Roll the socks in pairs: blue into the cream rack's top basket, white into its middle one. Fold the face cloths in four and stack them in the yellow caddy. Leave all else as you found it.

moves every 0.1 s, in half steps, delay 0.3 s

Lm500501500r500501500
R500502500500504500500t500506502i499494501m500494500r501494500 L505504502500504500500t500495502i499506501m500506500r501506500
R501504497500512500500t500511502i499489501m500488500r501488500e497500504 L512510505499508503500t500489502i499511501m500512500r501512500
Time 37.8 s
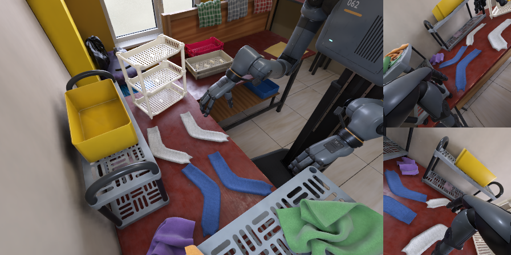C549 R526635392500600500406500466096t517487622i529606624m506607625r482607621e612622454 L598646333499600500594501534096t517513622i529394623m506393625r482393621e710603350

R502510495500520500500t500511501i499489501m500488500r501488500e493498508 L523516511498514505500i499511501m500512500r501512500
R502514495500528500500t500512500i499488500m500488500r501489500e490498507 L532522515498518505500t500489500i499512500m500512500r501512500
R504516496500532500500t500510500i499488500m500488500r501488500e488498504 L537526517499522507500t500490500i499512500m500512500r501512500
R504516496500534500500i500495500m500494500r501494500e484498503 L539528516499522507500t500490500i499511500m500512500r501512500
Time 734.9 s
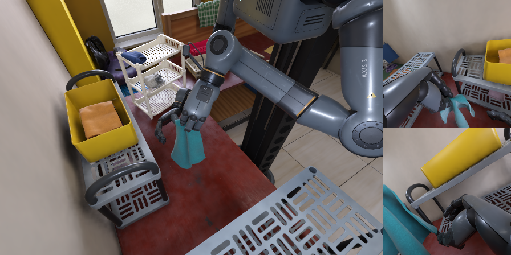C549 R478645361521529407404488474040t517519623i526575625m506575624r485575621e539593472 L495602343470594513527495596000t511463623i524450625m506445626r487452621e589575311

R509498460499502503500e515500454
R507498461499502503500e514500455
R506500468e506498468
R502498477
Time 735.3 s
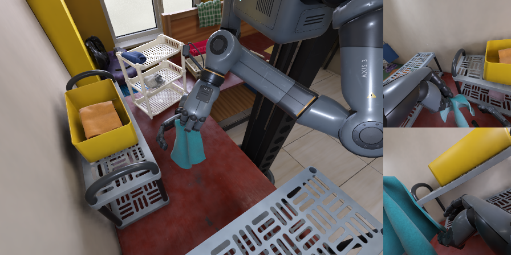C549 R480645353518529406404484477040t517519623i526575625m506575624r485575621e542594463 L495602343470594513527495596000t511463623i524450625m506445626r487452621e589575311

hold
hold
R501500502
hold
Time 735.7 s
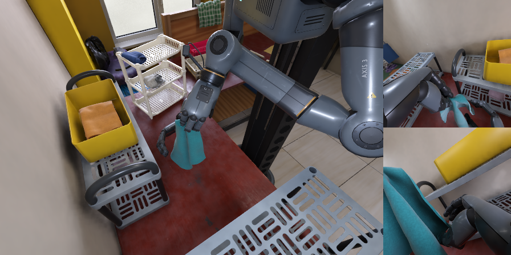C549 R481645346517529406404483478040t517519623i526575625m506575624r485575621e543594458 L495602343470594513527495596000t511463623i524450625m506445626r487452621e589575311

hold
hold
hold
hold
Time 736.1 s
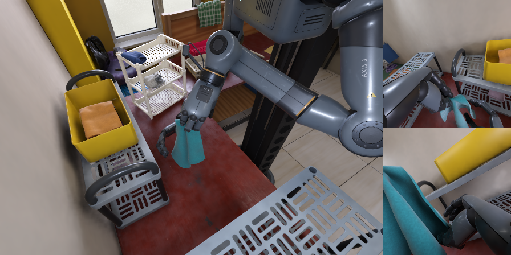C549 R481645347517529406404483478040t517519623i526575625m506575624r485575621e543594458 L495602343470594513527495596000t511463623i524450625m506445626r487452621e589575311

hold
hold
hold
hold
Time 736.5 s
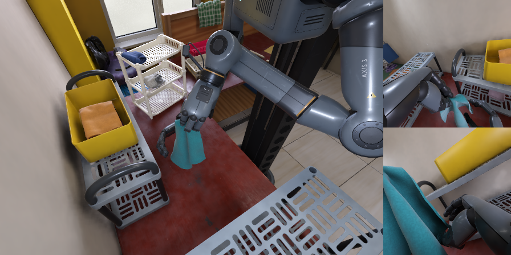C549 R481645346517529406404483478040t517519623i526575625m506575624r485575621e543594458 L495602343470594513527495596000t511463623i524450625m506445626r487452621e589575311

hold
hold
hold
hold
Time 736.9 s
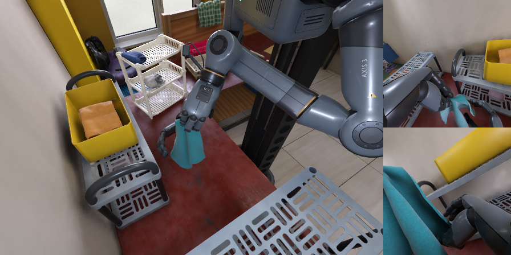C549 R481645346517529406404483478040t517519623i526575625m506575624r485575621e543594458 L495602343470594513527495596000t511463623i524450625m506445626r487452621e589575311

hold
hold
hold
hold
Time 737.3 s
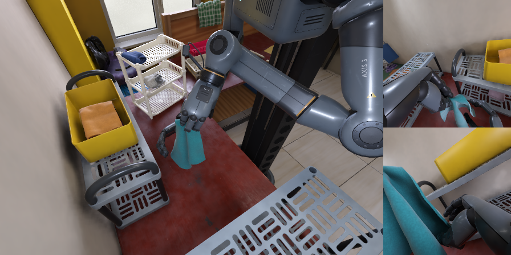C549 R481645347517529406404483478040t517519623i526575625m506575624r485575621e543594458 L495602343470594513527495596000t511463623i524450625m506445626r487452621e589575311

hold
hold
hold
hold
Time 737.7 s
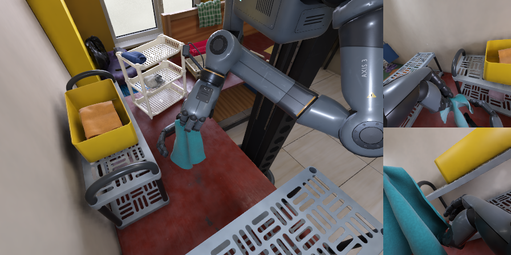C549 R481645347517529406404483478040t517519623i526575625m506575624r485575621e543594458 L495602343470594513527495596000t511463623i524450625m506445626r487452621e589575311

hold
hold
hold
hold
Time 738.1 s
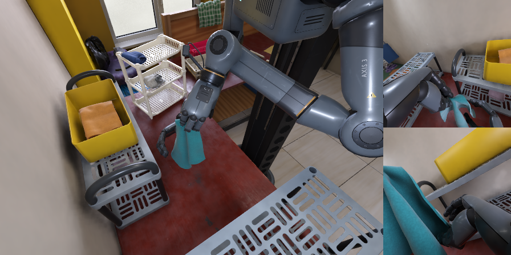C549 R481645346517529406404483478040t517519623i526575625m506575624r485575621e543594458 L495602343470594513527495596000t511463623i524450625m506445626r487452621e589575311

hold
hold
hold
hold
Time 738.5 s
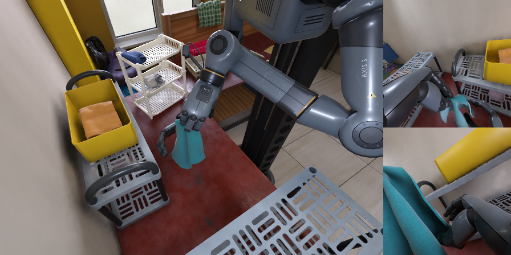C549 R481645346517529406404483478040t517519623i526575625m506575624r485575621e543594458 L495602343470594513527495596000t511463623i524450625m506445626r487452621e589575311

hold
hold
hold
hold
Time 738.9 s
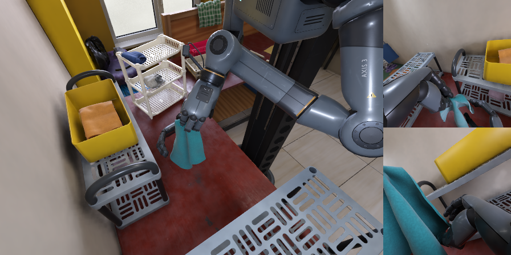C549 R481645346517529406404483478040t517519623i526575625m506575624r485575621e543594458 L495602343470594513527495596000t511463623i524450625m506445626r487452621e589575311

hold
hold
hold
hold
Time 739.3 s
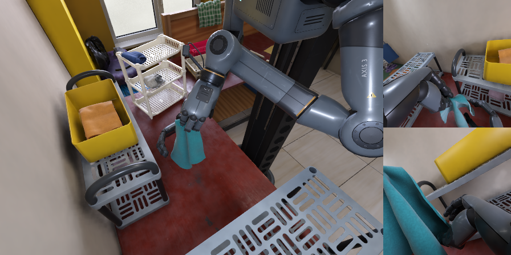C549 R481645346517529406404483478040t517519623i526575625m506575624r485575621e543594458 L495602343470594513527495596000t511463623i524450625m506445626r487452621e589575311

hold
hold
hold
hold
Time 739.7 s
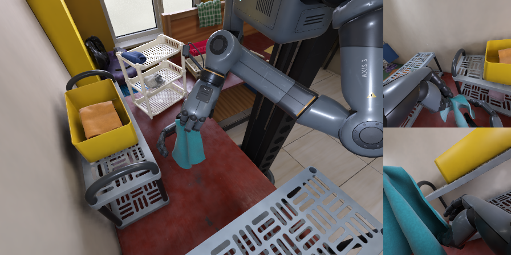C549 R481645346517529406404483478040t517519623i526575625m506575624r485575621e543594458 L495602343470594513527495596000t511463623i524450625m506445626r487452621e589575311

hold
hold
hold
hold
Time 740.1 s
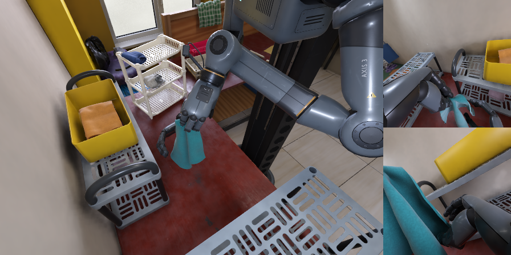C549 R481645346517529406404483478040t517519623i526575625m506575624r485575621e543594458 L495602343470594513527495596000t511463623i524450625m506445626r487452621e589575311

hold
hold
hold
hold
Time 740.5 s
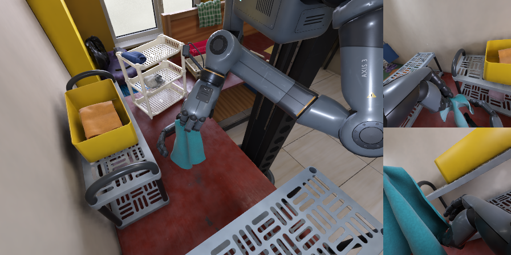C549 R481645346517529406404483478040t517519623i526575625m506575624r485575621e543594458 L495602343470594513527495596000t511463623i524450625m506445626r487452621e589575311

hold
hold
hold
hold
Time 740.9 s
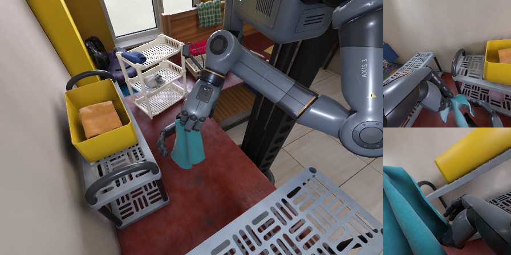C549 R481645346517529406404483478040t517519623i526575625m506575624r485575621e543594458 L495602343470594513527495596000t511463623i524450625m506445626r487452621e589575311

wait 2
Rt500503500i500497500m500497500r500496500
Rt500505500i500495500m500495500r500495500
Rr500495500
Rt500504500i500495500m500495500r500495500
Rt500503500i500495500m500495500r500495500
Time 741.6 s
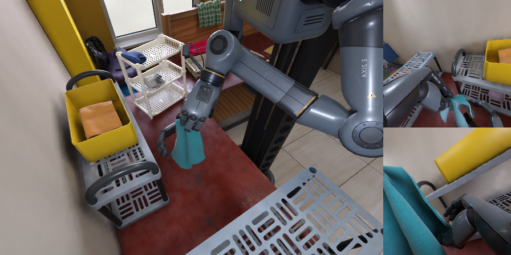C549 R481645346517529406404483478039t517519623i526574625m506575624r485575621e543594458 L495602343470594513527495596000t511463623i524450625m506445626r487452621e589575311

Rt500503500i500495500m500495500r500494500
Rt500504500i500495500m500495500r500494500
Rt500504500i500495500m500495500r500494500
Rt500504500i500495500m500495500r501494500
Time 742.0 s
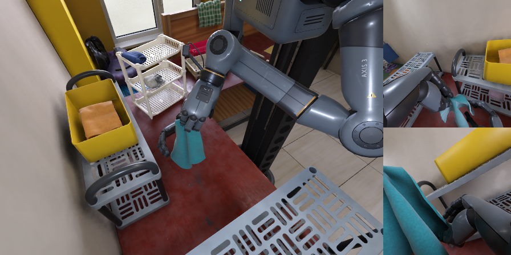C549 R481645346517529406404483478027t517524623i525568625m506568625r486568621e543594458 L495602343470594513527495596000t511463623i524450625m506445626r487452621e589575311

Rt500504500i500495500m500495500r501494500
Rt500504500i500495500m500495500r501494500
Rt500504500i500495500m500495500r501494500
Rt500504500i500495500m500495500r501494500
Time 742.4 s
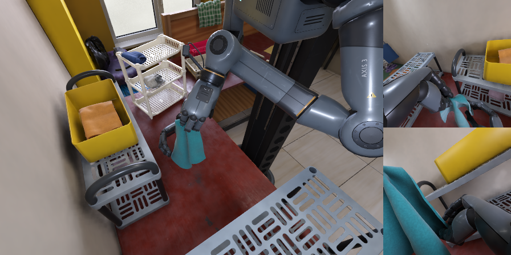C549 R481645346517529406404483478016t517529623i525561625m506561625r486560621e543594458 L495602343470594513527495596000t511463623i524450625m506445626r487452621e589575311

Rt500504500i499495500m500495500r501494500
Rt500505500i499494500m500495500r501494499
Rt500505500i499494500m500495500
Rt500505500i499494499m500494500
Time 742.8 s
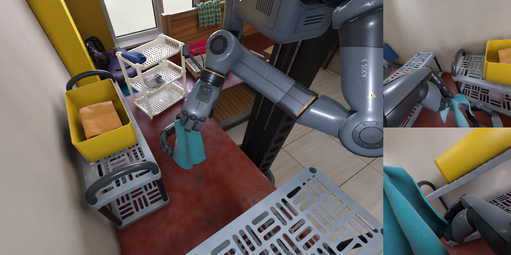C549 R481645346517529406404483478007t517533623i524556625m506556625r487553621e543594458 L495602343470594513527495596000t511463623i524450625m506445626r487452621e589575311

Rt500506500
Rt500504499m500498499
Rt501513496i499492497m500496497
Rt502520493i499488495m500493496
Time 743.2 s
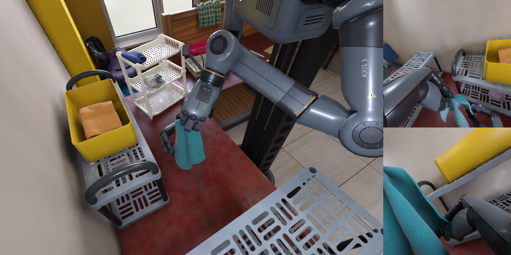C549 R481645346517529406404483478000t516535624i524551625m506550626r487548621e543594458 L495602343470594513527495596000t511463623i524450625m506445626r487452621e589575311

Rt503523491i499486494m500492496
hold
R499500498t503522492
R497500499
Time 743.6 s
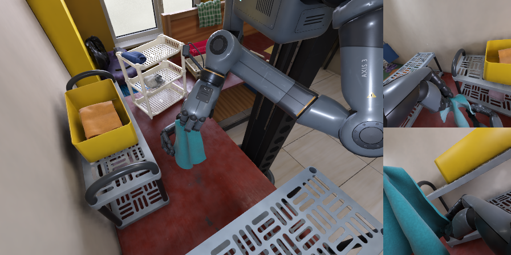C549 R481645346517529406404483478000t516536624i524551625m506550625r487548621e543594458 L495602343470594513527495596000t511463623i524450625m506445626r487452621e589575311

hold
hold
hold
hold
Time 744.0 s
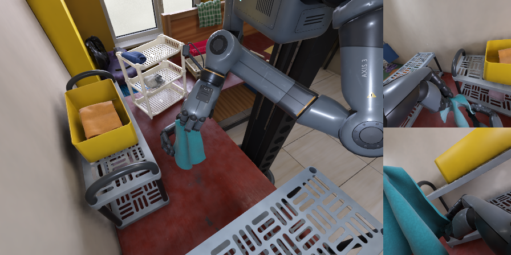C549 R481645346517529406404483478000t516537624i524551625m506550625r487548621e543594457 L495602343470594513527495596000t511463623i524450625m506445626r487452621e589575311

R500500500
hold
hold
hold
hold
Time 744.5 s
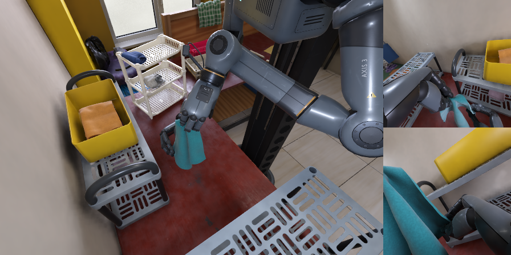C549 R481645346517529406404483478000t516537624i524551625m506550625r487548621e543594457 L495602343470594513527495596000t511463623i524450625m506445626r487452621e589575311

hold
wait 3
R499496512504502500500 L500502500499506498500
R498490528512502501500 L500504500499512498500
R499486543521502501500 L500506500498520496500
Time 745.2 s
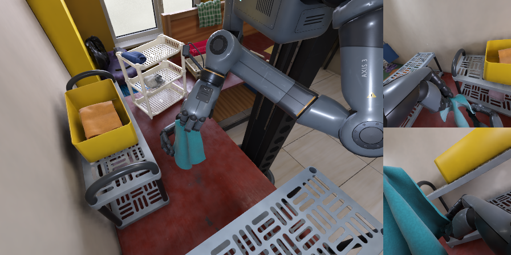C549 R481645346517529406404483478000t516537624i524551625m506550625r487548621e543594457 L495602343470594513527495596000t511463623i524450625m506445626r487452621e589575311

R501482551525504501500 L501510502496526497500
R502480553527504500500 L501512502495530498500
R501478551528502502500 L501512502495530498500e514464471
R500476549528500502500 L500512500496530497500
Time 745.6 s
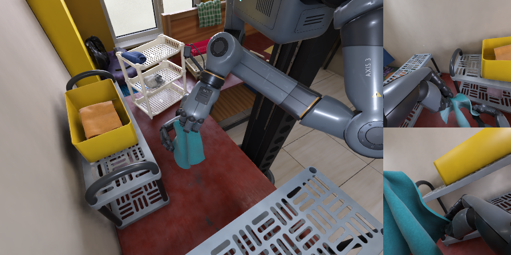C549 R481643352515537408404484478000t516537624i524551625m506550625r487548621e547594463 L495603343473595515535495594000t511463623i524450625m506446626r487452621e590573308

R501476547528500502500 L500512500496530497500
R502476544527500505500 L501514502495530498500
R502476541528500506500 L502514504495530498500
R503474538528498506500 L504514503495530498500
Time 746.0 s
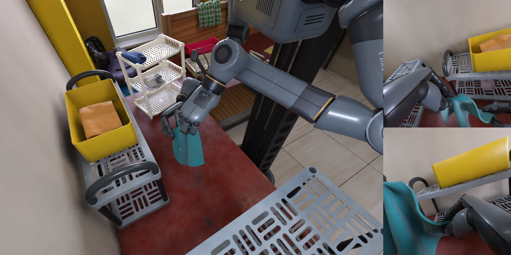C549 R481639365513558419404488476000t516537624i524551625m506550625r487548621e553592477 L495606343479596517557498582000t512463624i524450625m506446626r487452621e594564302

R504474536528498506500 L504514503494530501500
R503474534529496508500 L502514504494530501500
R504472531529492508500 L504514504494530501500
R504470531527490509500 L504514504494530501500
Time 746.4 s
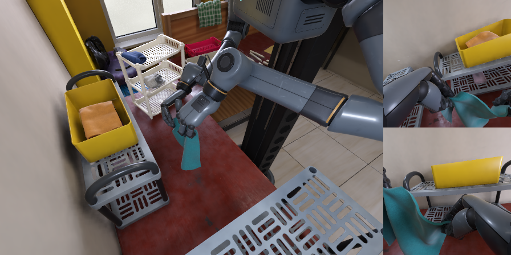C549 R481634373510572431404489474000t516537624i524551625m506550625r487548621e553590483 L496608344484597517572500569000t512463624i524450625m506446625r487452621e595560299

R503470530527490509500 L504516504495530503500e503468483
R505472529527490509500 L507516505495528503500e502470486
R503470525527488509500 L507516505495528503500e505476491
R504470522526486512500 L507516505496528502500
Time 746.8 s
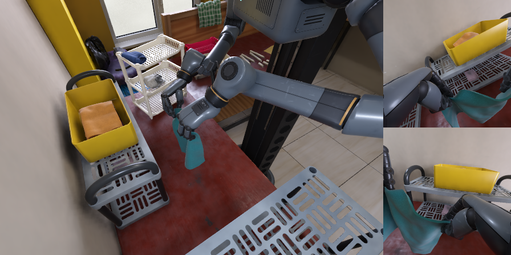C549 R482628382507586450406489467000t516537624i524551625m506550625r487548621e548588491 L497612345487598515588504548000t513463624i524450625m506446625r487452621e597552295

R506472521526486512500 L507516505496526502500
R508470521523484511500e463494516 L508514507496526504500
R508470516523484511500e462494514 L508514507496526504500
R504476513519488511500 L507512505496520502500
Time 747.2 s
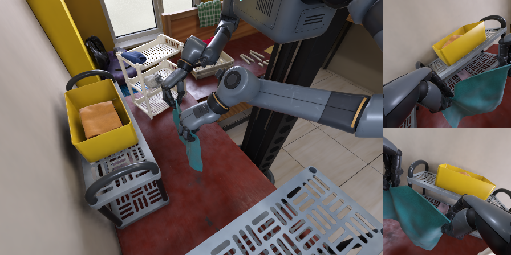C549 R483623387504594467410489458000t516538624i524551625m506550625r487548621e544587494 L498615346488598514595507531000t513463624i524450625m506446625r487452621e598549294

R502482508512492507500 L504508504498514501500
R502492504506494504500 L503506501
R503498501503498501500 L502502499501502502500
hold
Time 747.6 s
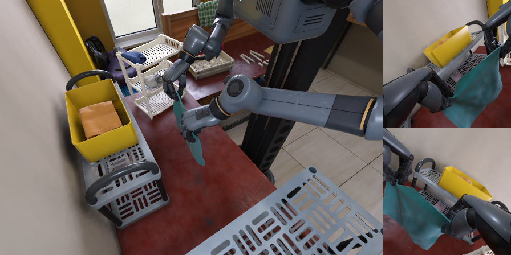C549 R484617392498599484416489446000t516538624i524551625m506550625r487548621e536585497 L500619347489599513599510512000t514463624i524450625m506447625r487452621e599546293

R500500500
hold
hold
hold
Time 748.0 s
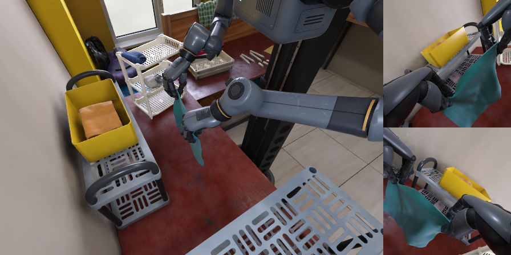C549 R484616392497599486417489445000t516538624i524551625m506550625r487548621e536585497 L500619347488598513599511510000t514463624i524449625m506447625r487452621e599545293

hold
hold
hold
hold
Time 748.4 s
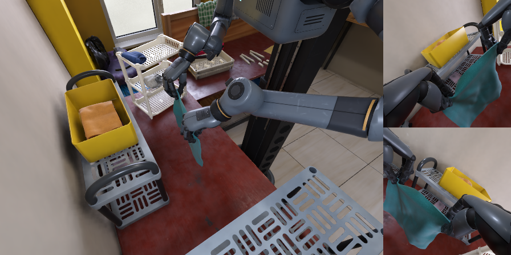C549 R484616392497599486417489445000t516538624i524551625m506550625r487548621e536585497 L500619347488598513599511510000t514463624i524449625m506447625r487452621e599545293

hold
hold
hold
hold
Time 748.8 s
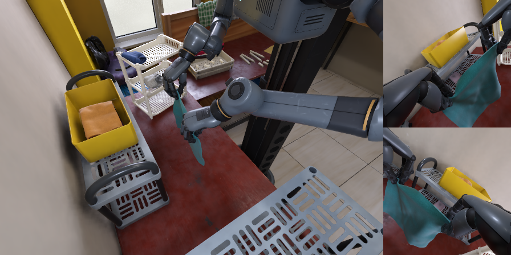C549 R484616392497599485417489445000t516538624i524551625m506550625r487548621e536585497 L500619347488598513599511510000t514463624i524449625m506447625r487452621e599545293

hold
hold
hold
hold
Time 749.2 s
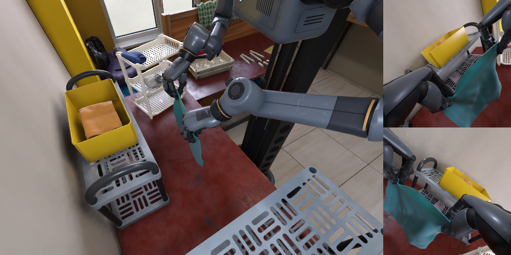C549 R484616392497599485417489445000t516538624i524551625m506550625r487548621e536585497 L500619347488598513599511510000t514463624i524449625m506447625r487452621e599545293

hold
hold
hold
hold
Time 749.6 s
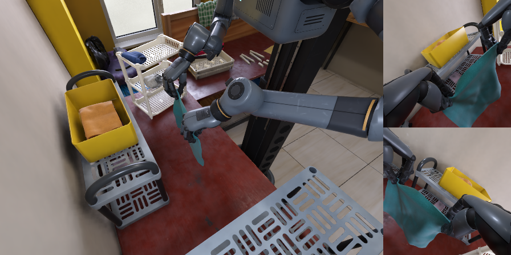C549 R484616392497599485417489445000t516538624i524551625m506550625r487548621e536585497 L500619347488598513599511510000t514463624i524449625m506447625r487452621e599545293

hold
hold
R505506502501500502500 L505508502
R512514505504502503500 L511518504498502501500
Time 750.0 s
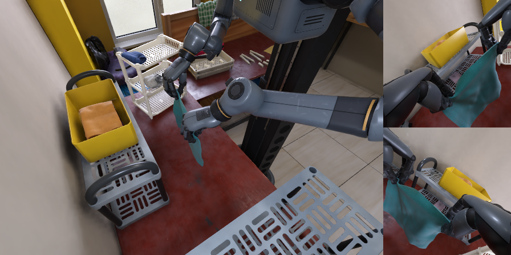C549 R484616392497599485417489445000t516538624i524551625m506550625r487548621e536585497 L500619347488598513599511510000t514463624i524449625m506447625r487452621e599545293

R519524506504502504500 L516528505
R523532506504502507500 L521536507499502503500
R521538507501502506500 L521542507500502504500
R519538506499502507500 L518544505499502507500
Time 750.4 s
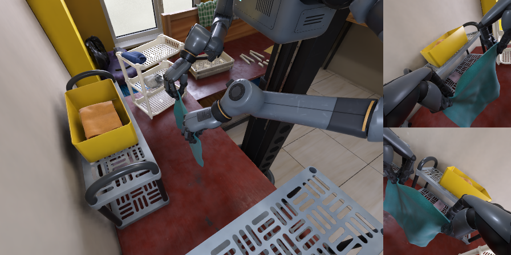C549 R486618393495599487417489445000t516538624i524551625m506550625r487548621e538585497 L502622348488598513599511509000t514463624i524449625m506447625r487452621e601548294

R514540506497500508500 L516544505500502509500
R512542505495500507500 L515546504500500509500
R507542505493500508500e518494509 L510546502498500510500e528534535
R501542502495500509500e511496504 L503544501499502512500e522536536
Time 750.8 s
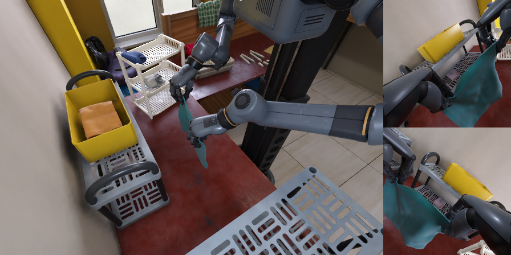C549 R490626394490599488417485447000t516538624i524551625m506550625r487548621e545585499 L506631349484598513599515508000t514463624i524449625m506447625r487452621e607554299

R487540497495500507500 L491542495500502509500
R477538494496500504500 L479538490501500506500
R469536491496500506500 L471534487499500507500
R466532490496500506500 L469532486499502507500
